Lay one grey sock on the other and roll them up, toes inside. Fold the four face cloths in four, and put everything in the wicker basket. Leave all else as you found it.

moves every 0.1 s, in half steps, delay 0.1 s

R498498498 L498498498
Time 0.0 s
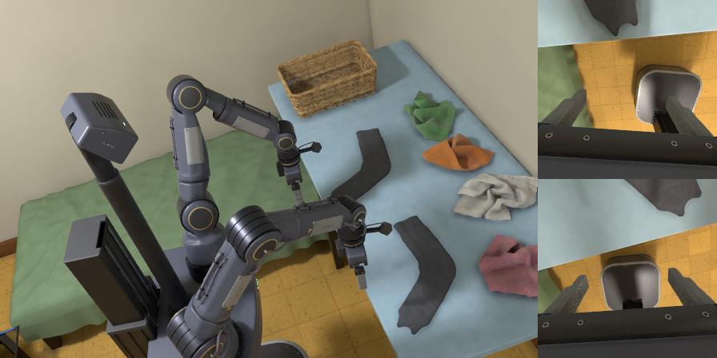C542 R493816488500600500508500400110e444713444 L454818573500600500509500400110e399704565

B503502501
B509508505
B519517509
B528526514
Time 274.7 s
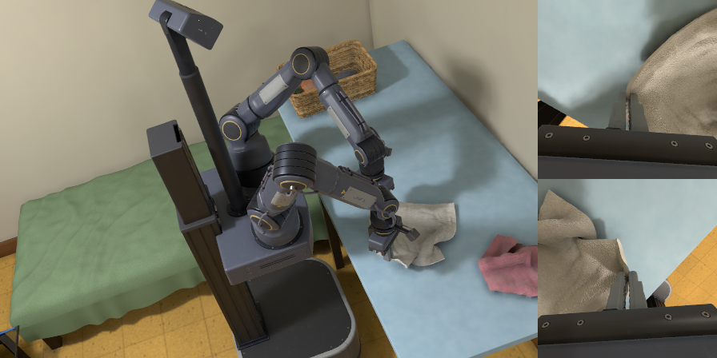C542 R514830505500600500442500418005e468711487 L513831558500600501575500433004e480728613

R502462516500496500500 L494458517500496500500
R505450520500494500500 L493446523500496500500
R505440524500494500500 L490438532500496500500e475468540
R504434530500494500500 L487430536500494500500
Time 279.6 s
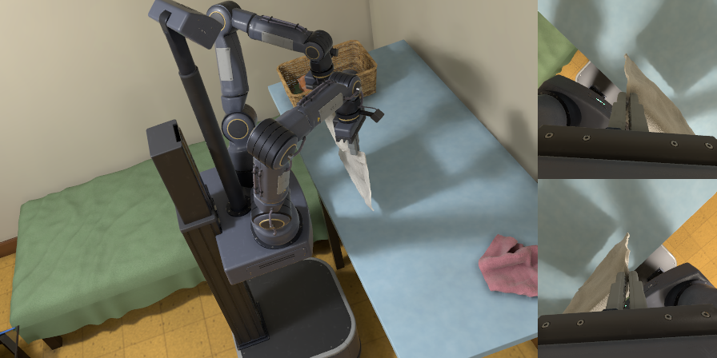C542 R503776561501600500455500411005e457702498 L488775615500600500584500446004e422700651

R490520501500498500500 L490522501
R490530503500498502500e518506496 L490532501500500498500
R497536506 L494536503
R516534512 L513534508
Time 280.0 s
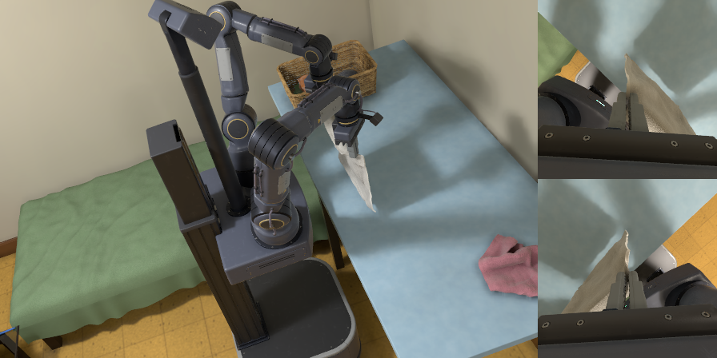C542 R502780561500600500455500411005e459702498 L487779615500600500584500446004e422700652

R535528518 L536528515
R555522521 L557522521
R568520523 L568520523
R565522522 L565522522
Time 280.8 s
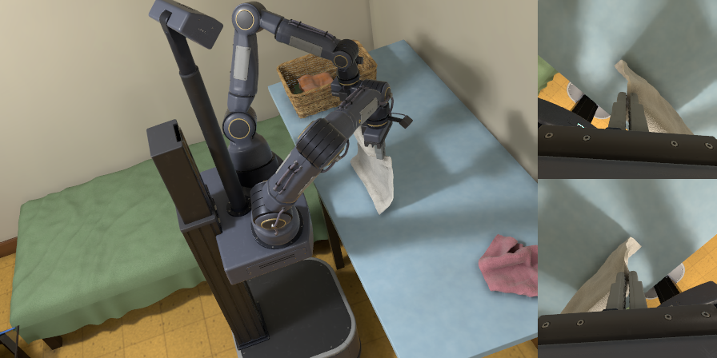C542 R522792569499600500455499411005e485712503 L508792622500600500584500446004e442705652

R550540512 L548538514e551528507
R546542514 L548540514
R546542514 L548542514
R548542512 L548542514
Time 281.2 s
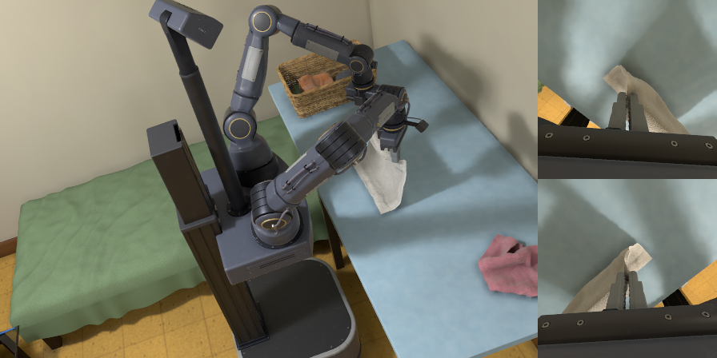C542 R533801571499600500455500411005e496719507 L519801625500600500584500446004e453711653

R548540512 L546540512
R546542512 L546542512
R546542512 L546542512
R544544512 L546544512
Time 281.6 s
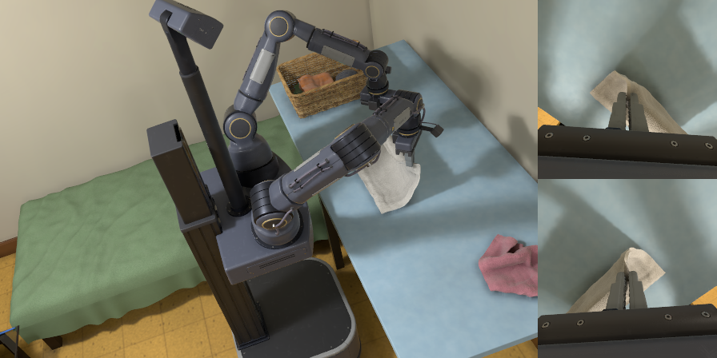C542 R544810574499600500455500411005e504727512 L530810627500600500584500446004e463718653

R542542511e535544520 L542542513
R538540511 L538540511
R533534508 L534534510
R525526507 L525526509
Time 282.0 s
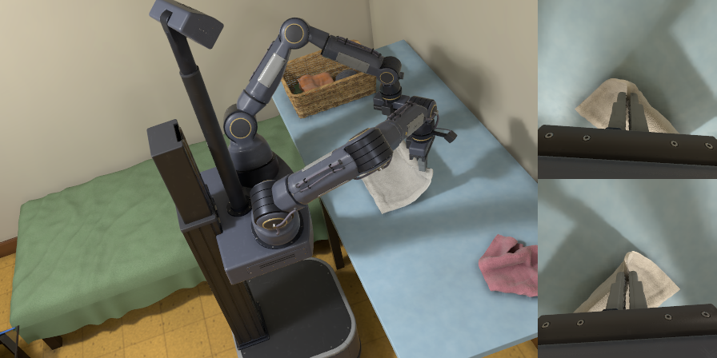C542 R553820577499600500455500411005e511735516 L539819630500600500584500446004e472726652

R515518504 L515518506
R506508503 L506508503
hold
hold
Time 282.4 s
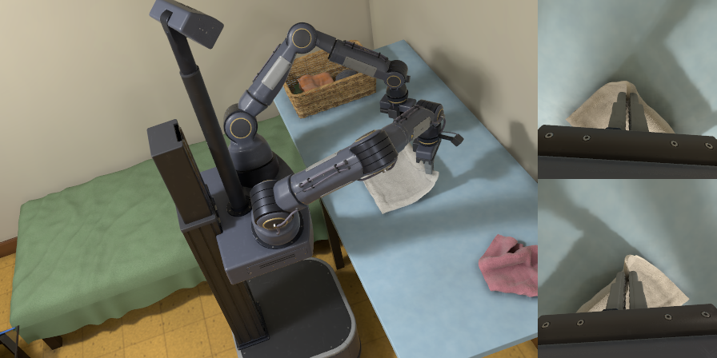C542 R557824578499600500455500411005e513739518 L544824631500600500584500446004e476730652

hold
hold
L498498498
hold
L498498498
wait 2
R490496497 L490496497500500498500
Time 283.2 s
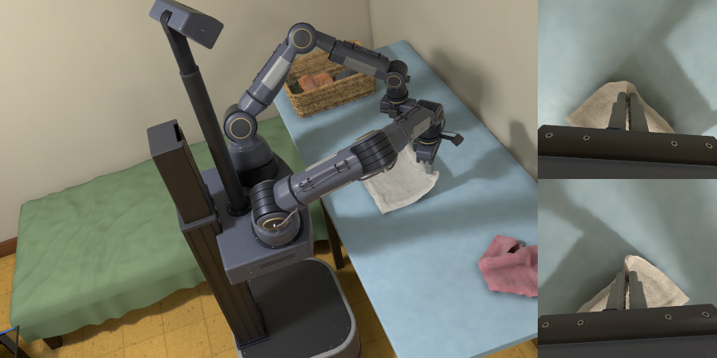C542 R558824578500600500455500411005e514739519 L544824631500600500584500446004e476730652

R479494495502500498500 L479494495
R466492490504500497500 L466494490497500496500
R456494488506500497500 L456494488496500497500
R448494487506502497500 L446496487495500495500e466474519
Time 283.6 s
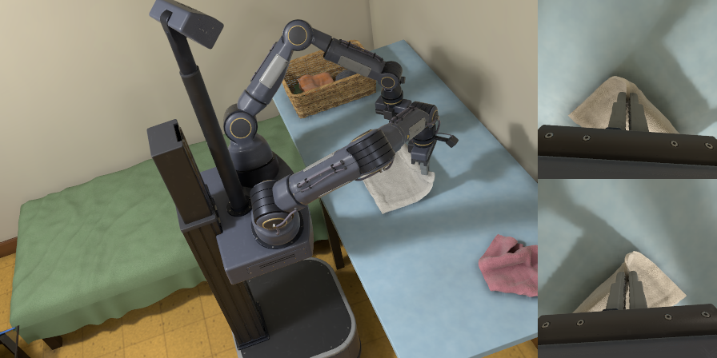C542 R553823577501600502455502411005e512736516 L539823630502600499584497445004e473727652

R444498485507502495500e475476463 L442498485495500493500
R442504485511500494500 L442504485495500491500
R441512482513498494500 L441512484492500487500
R443518483515498494500 L444518485490500485500
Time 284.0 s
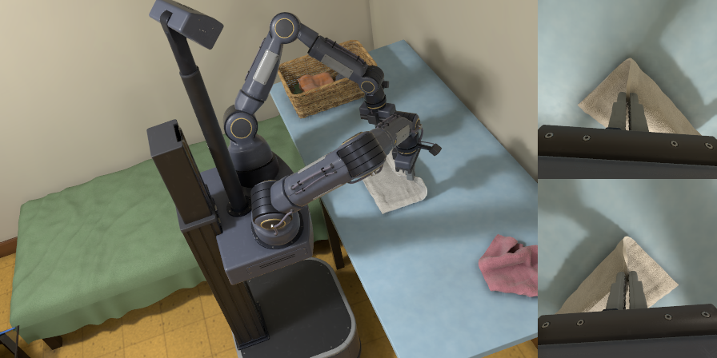C542 R541824574505600508454510411005e506730508 L527824626508600495583490445004e465721656

R446524485515500492500 L446524487490500485500
R450528486515500492500 L448528489490500487500
R450532486517500492500 L450532488490500485500
R454536488519500491500e487494481 L454536488490500483500
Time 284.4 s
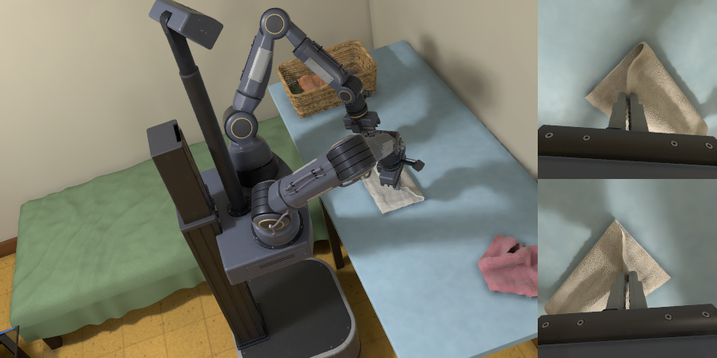C542 R530830571511598520456522413005e500726502 L516829624519597488582477447004e458716658

R458538489519500489500e495496491 L458538487490500483500
R468540490515500492500 L468538490490500485500
R477538493513500494500 L477538495490500487500
R486530498511500494500 L486532498492500489500
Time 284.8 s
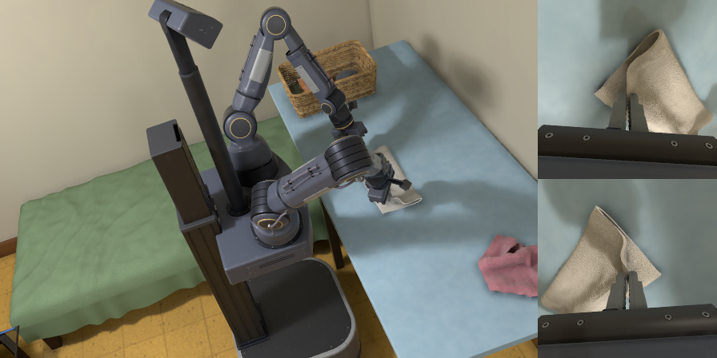C542 R522838568517593531457535417005e498724500 L508838621530593481578464449003e458715655

R490520499507500495500 L492520499495500493500
R494510499504500497500 L494510499
L498502498500500498500
hold
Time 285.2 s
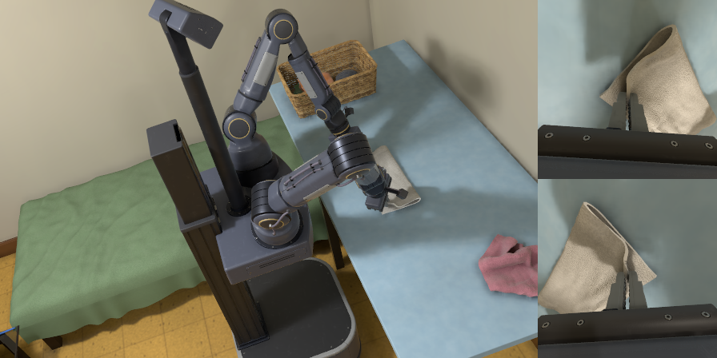C542 R521842568519592536458540419005e500725503 L506842621534591477577459450003e462716650

hold
R498500500500500500516 L498498500500500500517
hold
hold
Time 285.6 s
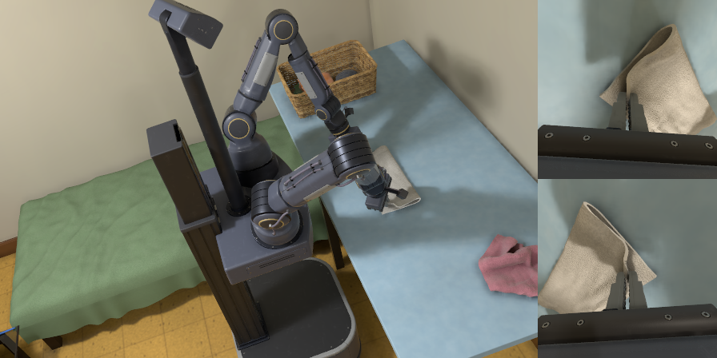C542 R520842568518592536458540418005e500725503 L506842621534591478576459450003e462715649

hold
hold
L498500500
hold
R498498500
